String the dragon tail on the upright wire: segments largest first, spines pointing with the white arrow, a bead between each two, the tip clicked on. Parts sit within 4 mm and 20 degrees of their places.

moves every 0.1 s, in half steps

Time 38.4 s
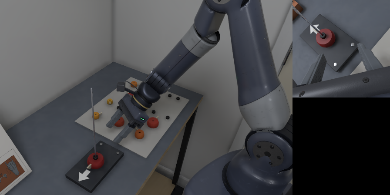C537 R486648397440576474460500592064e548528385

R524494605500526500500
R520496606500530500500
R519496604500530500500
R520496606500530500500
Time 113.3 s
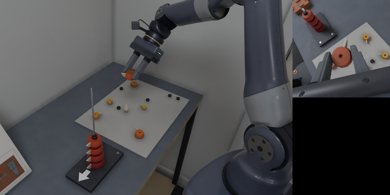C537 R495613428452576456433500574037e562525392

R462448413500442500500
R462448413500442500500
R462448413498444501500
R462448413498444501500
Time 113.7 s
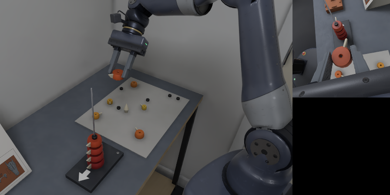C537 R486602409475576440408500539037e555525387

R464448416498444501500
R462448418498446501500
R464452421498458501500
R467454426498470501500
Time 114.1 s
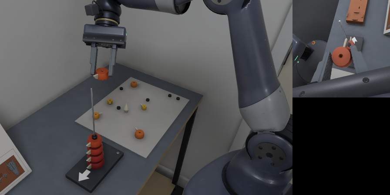C537 R478592393496576435400500506037e546527381

R475464442498484501500
R483476461
R493486481500500500500
R498494494500500500500
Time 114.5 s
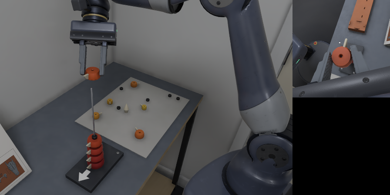C537 R474587384501576435400500498037e544527378

hold
R503498501
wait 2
R506500501
hold
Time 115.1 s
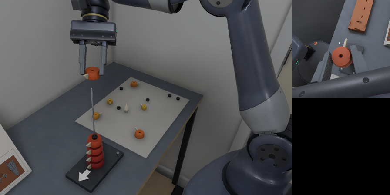C537 R474587384501576435400500498037e544527378

R504498502
hold
hold
hold
R504500481
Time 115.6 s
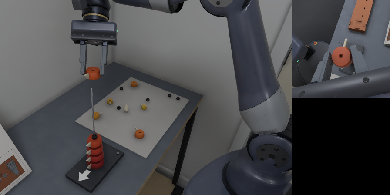C537 R474587384501576435400500498037e544527378

R505500464
R503500460
R502502466
R504504476
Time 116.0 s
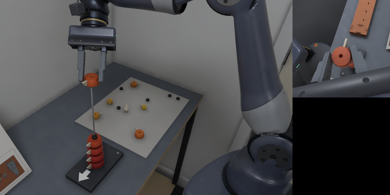C537 R474588376501576435400500498037e546525374

R504504488
R502508496
R503512501
R503520501
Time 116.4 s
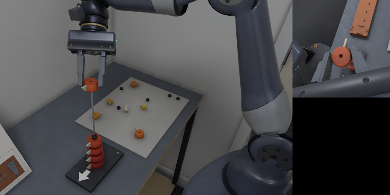C537 R474590375501576435400500498037e546525373

R503528501
R503544501
R503560501
R503574501
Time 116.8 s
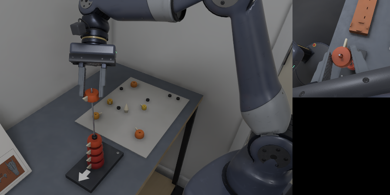C537 R474599375501575434400500498037e544526375

R503586501
R501590502
R500590500500498500500
R502578499
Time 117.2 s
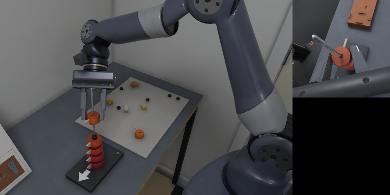C537 R474619375502575434400500498037e537531378

R503566501
R503548501
R503532501
R503514501
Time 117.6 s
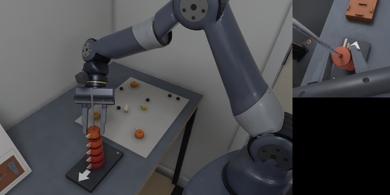C537 R474631375502575434400500497037e533536380

hold
hold
R502498499500500500515
hold
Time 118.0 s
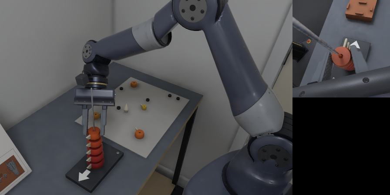C537 R474631375502576434400500498040e533536380

hold
hold
R504498502
R503492519
